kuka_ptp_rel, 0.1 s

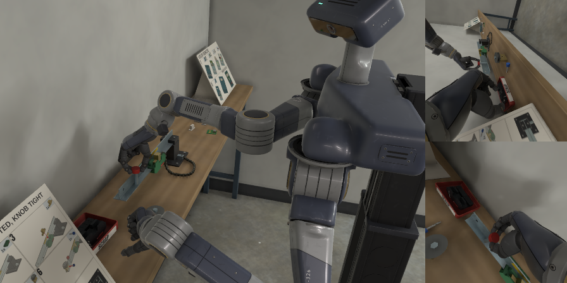R joints -57 91 93 82 -62 -63 -55, 592 -40 135, 0 0 -100, 93 36 -1, 19, tips 13 30 124, 24 64 125, 6 63 125, -10 41 58, -21 40 52. L joints 90 43 -79 113 80 -67 -95, 467 248 113, 71 1 -71, -4 100 -2, 20, tips 15 -22 124, 15 -71 125, 7 -44 74, -10 -40 66, -21 -39 59. Torso joints 595. Base. Camera 133 861 721, 21 -87 -44, -96 -26 5

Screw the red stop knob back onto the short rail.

R: PTP_REL {A1 -2.12, A2 -1.14, A3 -1.19, A4 -0.59, A5 -6.14, A6 2.65, A7 13.52}
R: GRIP(4.1)
L: PTP_REL {A1 0.04, A2 0.02, A3 -0.05, A4 0.02, A5 0.02, A6 0.03, A7 0.00}
